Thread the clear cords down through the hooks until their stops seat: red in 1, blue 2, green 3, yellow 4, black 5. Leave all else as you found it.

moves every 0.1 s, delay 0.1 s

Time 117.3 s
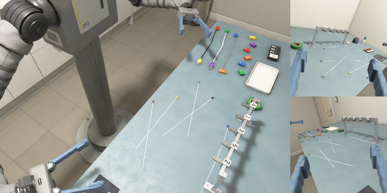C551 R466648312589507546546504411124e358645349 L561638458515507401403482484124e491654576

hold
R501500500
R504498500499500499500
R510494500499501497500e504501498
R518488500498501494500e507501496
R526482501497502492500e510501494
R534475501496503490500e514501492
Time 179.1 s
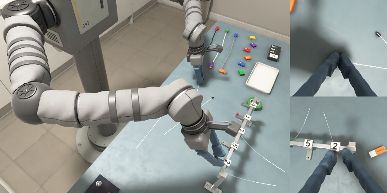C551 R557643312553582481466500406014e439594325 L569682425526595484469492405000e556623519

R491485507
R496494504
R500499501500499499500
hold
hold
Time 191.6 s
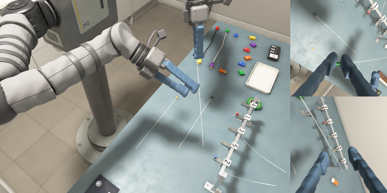C551 R537616356583546467532414461040e421587320 L547616390516594469497469405007e558580490

R489479538472495501500 L484491477
R495483531477495501500
R500489519485497501500
R501494509493498500500
hold
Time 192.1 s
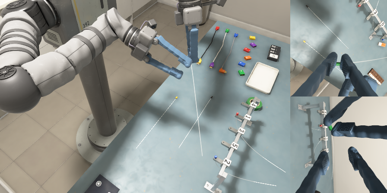C551 R534609369585534460534406494040e434581324 L542612383517594469500469405007e554576479

R500500501
hold
hold
R500500500
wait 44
R507508501507499501500
R515515502514498501500
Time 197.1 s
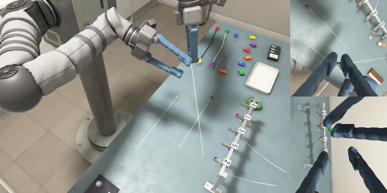C551 R534609370585534460534406494040e435581324 L542612383517593469500469405007e554576479

R521518502514497501500
R523515503510498500500
R516509502
R509504502
hold
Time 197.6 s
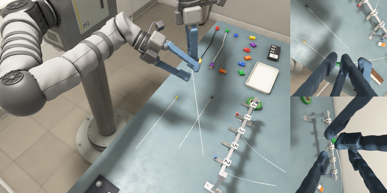C551 R541614371586539467535408482040e436585324 L542612383517593469500469405007e554576479

hold
hold
hold
hold
hold
R500500500500500500460
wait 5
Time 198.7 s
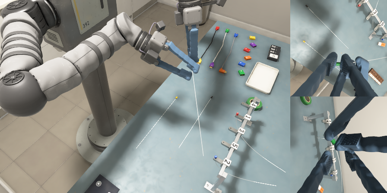C551 R541615371586539468535408482014e436585324 L542612383517593469500469405007e554576479

hold
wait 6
L500500500500500500509
hold
hold
hold
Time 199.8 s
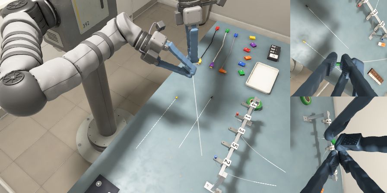C551 R541615371586539468535408482000e436585324 L542612383517593469500469405007e554576479

hold
hold
L500499500
L499494503
R501499499501500500500 L499487507500500499500
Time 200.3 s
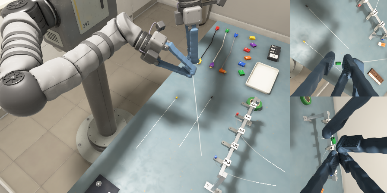C551 R541615371586539468535408482000e436585324 L542612383517593469500469405016e554576479

R505490496506501499500 L504483521499503495500
R511478491512503498500 L511484534499507490500
R518464485520505496500 L521498532498512483500
R524456482525505496500 L529515519497515479500
R526453479529505495500 L533533498497517476500
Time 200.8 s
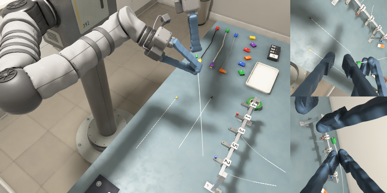C551 R545607368586542470532411467000e435583324 L546608392526590465488467406016e556574488

R527454479530504495500 L535543483497517476500
R527457479530504495500 L534548474497516476500
R527461479530503495500 L533549468496516477500
R527466479530504496500 L531549465496516477500
R527471479530505496500 L530549464496516477500
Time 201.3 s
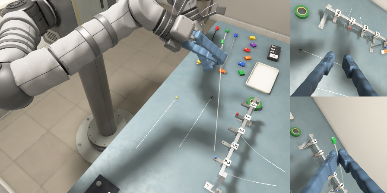C551 R556590359587546484524431432000e432578324 L560625384544577453457473414016e559595491

R527477479529507496500 L529549462496515477500
R526483479528509496500 L528549461495516477500
R526488479528510496500 L525547458495517476500
R526493479528511496500 L521545457495517475500
R525498479528512495500 L515539458496516477500
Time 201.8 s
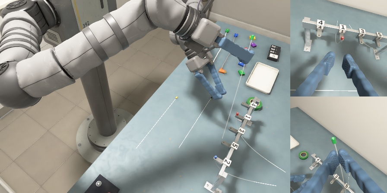C551 R567581350588546493512464407000e436579325 L571645369554558439432487428016e556615490

R525502480527512495500 L509532463496514480500
R521502483523510495500 L505520475497510487500
R517503486518507496500
R510502491511504498500
hold
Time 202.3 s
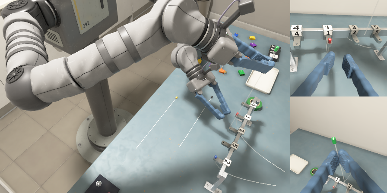C551 R576582343590543496497497400000e441583327 L575655357554544429421500439016e552623486

hold
hold
hold
hold
hold
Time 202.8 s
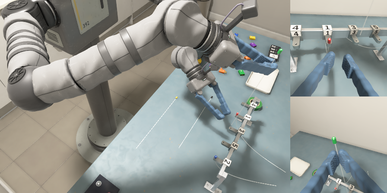C551 R577582342590543497496500400000e442583327 L575655357554544428420500440016e552623486

hold
hold
hold
hold
hold
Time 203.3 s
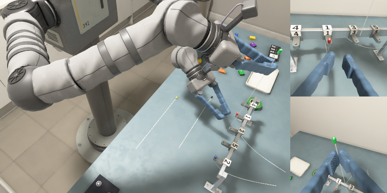C551 R577582342590543497496500400000e442583327 L575655357554544428420500439016e552623486

hold
hold
hold
hold
hold
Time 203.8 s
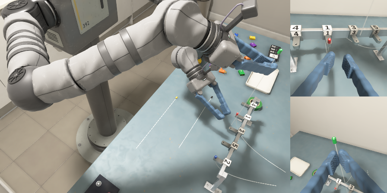C551 R577582342590543497496500400000e442583327 L575655357554544428420500439016e552623486

R501503499
R502506499
R503508498
R503508499
R502507499
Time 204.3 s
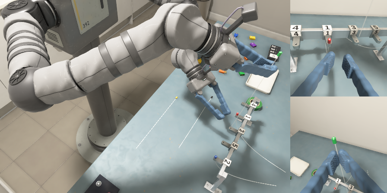C551 R577584342590543497496500400000e442584327 L575655357554544428420500439016e552623486

R501507500
R500507500
R500507500
R500508500
R500510500
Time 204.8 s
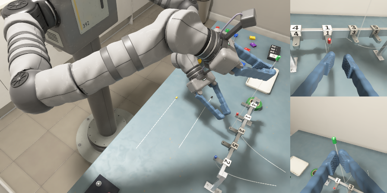C551 R578587342590543497496500400000e442586327 L575655357554544428420500440016e552623486

R500510500
R500510500
R500507500
hold
hold
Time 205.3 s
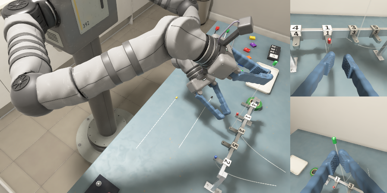C551 R578590342590543497496500400000e441588326 L575655357554544428420500440016e552623486

hold
hold
hold
hold
hold
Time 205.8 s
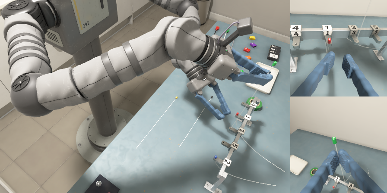C551 R578591342590543497496500400000e441588326 L575655357554544428420500440016e552623486

hold
R496518502499500499500 L491503510503498503495
R492536504499500497500 L481507520506497507500
R487549507497500495500 L469512533509496511500
R484549510496500493500 L462515541512497515500
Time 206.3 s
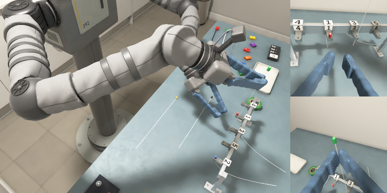C551 R576597343591541496496499400000e440591325 L571656361554548431422499438016e553623487

R482546511495500491500 L457517546515499516500
R482543512494500490500 L455517548516502517500
R486539509494500490500 L454518548516502517500
R491535507495499492500 L455519549516499516500
R497532503497499495500 L456520547516494516500
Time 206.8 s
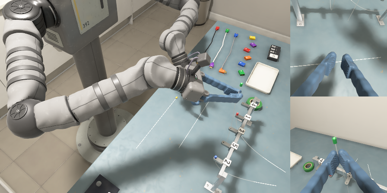C551 R570615347595529493495491400000e431608323 L554663379541571442423493437011e555622495

R502530498 L459520545516490515500
R505530496 L462521542514486514500
R507530495 L464522540513485513500
R507530495 L468521535511486511500
R507530495 L473518529510488509500
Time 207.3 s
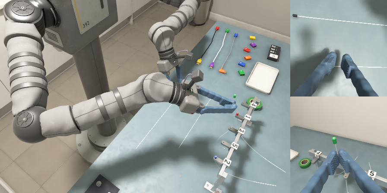C551 R571628346596526493496490401000e429617325 L538671397532587463435492425011e556619495

R507529495 L483512519
R508529494 L491507510504496504500
R508528494
R507527495 L499501501
R505524496
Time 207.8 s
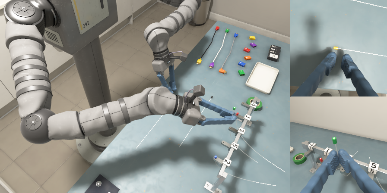C551 R574639344596526493496490401000e430623327 L532675403529591472442493419011e556618494

R504520497
R502512499
hold
R500502500
hold
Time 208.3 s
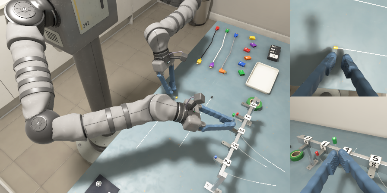C551 R575646343596526493496490401000e431627329 L532675403529592472442493419011e556618494

hold
hold
hold
hold
hold
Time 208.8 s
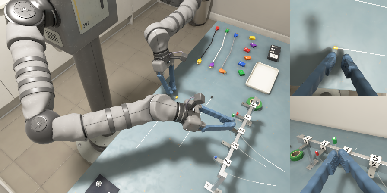C551 R575646343596526493496490401000e431627329 L532675403529592472442493419011e556618494

hold
hold
R500500500500500500528
hold
hold
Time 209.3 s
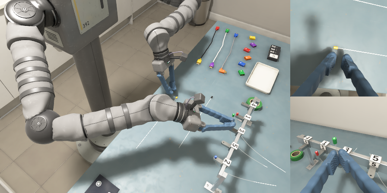C551 R575646343596526493496490401000e431627329 L532675403529592472442493419011e556618494

hold
hold
hold
R500498500500501501500
R500495500502504506500
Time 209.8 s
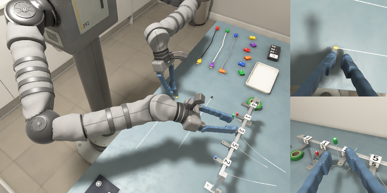C551 R575646343596526493496490401028e431627329 L532675403529592472442493419011e556618494

R500491500505507513500
R500488500507510520500
R499486500509512525500
R498485501509513528500
R497484502510514529500
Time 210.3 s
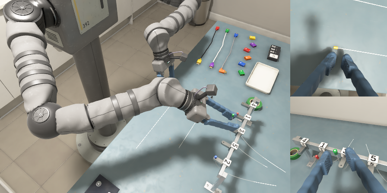C551 R575642342587547486486496401028e437617328 L532676403529592472442493419011e556618494

R496483502509514530500
R496483503509513529500
R497485503508511525500
R497488503507509520500
R498493502
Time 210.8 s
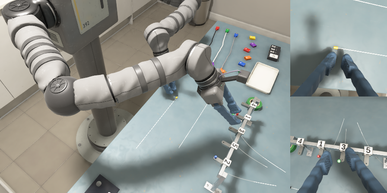C551 R574635343560578480469500405028e454597333 L532676403529592472442493419011e556618493

R499496501502503506500
hold
hold
hold
hold
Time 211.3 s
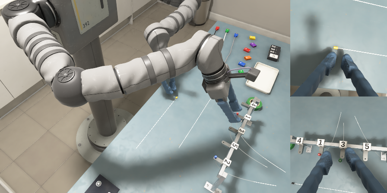C551 R574634344553583480465500406028e459593337 L532675403529592472442493419011e556618494

hold
hold
hold
hold
hold
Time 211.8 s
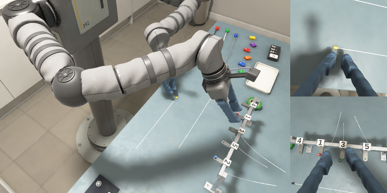C551 R574634344553582480465500406028e459593337 L532675403529592472442493419011e556618494

hold
hold
hold
hold
hold
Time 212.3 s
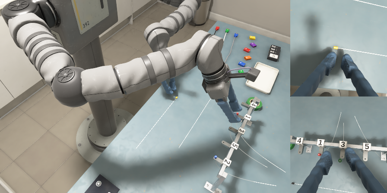C551 R574634344553582480465500406028e459593337 L532676403529592472442493419011e556618494

hold
hold
hold
hold
R500500500500500500472
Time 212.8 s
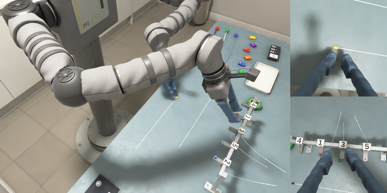C551 R574634344553582480465500406028e459593337 L532675403529592472442493419011e556618494

hold
hold
hold
hold
hold
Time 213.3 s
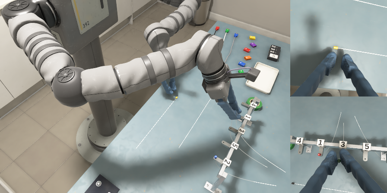C551 R574634344553582480465500406005e459593337 L532675403529592472442493419011e556618494

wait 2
R500506499 L509505496502500503500
R501512498500500501500 L517509492504501506500
R502521497 L522512490505501507500
R504525497 L520512491505501507500
R504527497 L513511494
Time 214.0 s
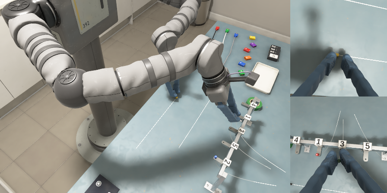C551 R574638343552583480465500406005e459594337 L537678401523594476442493419011e556619493

R504525497 L507510497
R503522497 L502510499
R503517498 L501510500
R503513498 L500511500
R503509499 L500511500
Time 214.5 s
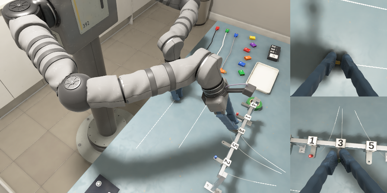C551 R576647342552583480465500406005e460599338 L540682400520595478442493419011e555621493

hold
hold
hold
R500501500
hold
hold
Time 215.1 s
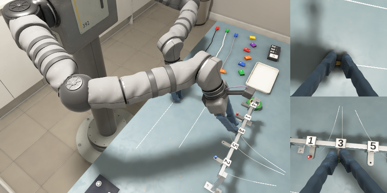C551 R576649342552583480465500406005e460601338 L540683400521595478442494419011e555621493

R500501499500500500510 L500508500500500501497
R500501499500500500508
hold
hold
hold
R501500500
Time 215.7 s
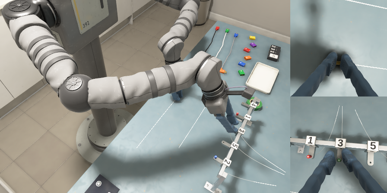C551 R576649342552583480465500406014e460601338 L540683400520595478442494419008e555621493

R501495499
R500487499
R499483495
R497486491
R497494489
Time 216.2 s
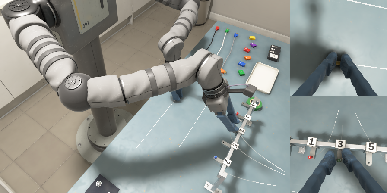C551 R576646341552583480465499406014e460599338 L540683400520595478442494419008e555621493

R498500491
R500505495
R501509498
R501509499
R500507500
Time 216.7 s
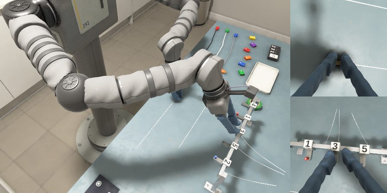C551 R575645338552583480465500406014e459599337 L540683400520595478442494419008e555621493

R499499500
R497489501
R494479504500498497500
R489472509499495491500
R487476510498494490500
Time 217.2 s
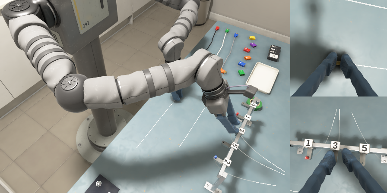C551 R575643339553582480466500406014e458599336 L540683400520595478442494419008e555621493

R491485507498495492500
hold
hold
hold
hold
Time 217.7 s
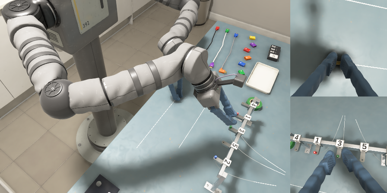C551 R571637342562577482471501404014e451599332 L540683400520595478442494419008e555621493

hold
hold
hold
hold
hold
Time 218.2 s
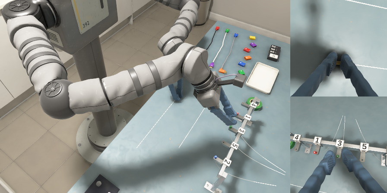C551 R571637342562577482471501404014e451599332 L540683400520595478442494419008e555621493

hold
hold
hold
hold
R495496505495496500526
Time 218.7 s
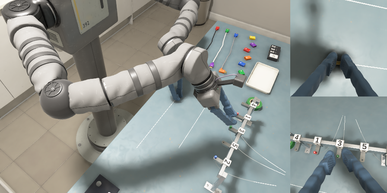C551 R571637342562577482471501404014e451599332 L540683400520595478442494419008e555621493

R489492511489492500500
R483487517481487501500
R481485521477484501500
R481484521476481501500
R482484521476478500500
